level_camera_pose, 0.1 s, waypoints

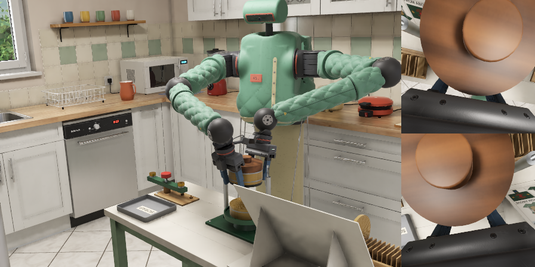R 91 566 1560, 20 96 18, 68 0 -74, 62. L 182 569 1643, -20 96 -18, -68 0 74, 62. Base. Camera 762, -1 24 97, 100 5 0
R523642640520596518568500426062 L546642661480596482432500574062 B500500500

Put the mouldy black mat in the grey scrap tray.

R525639640521596519567500426061 L544639660479596481433500574060
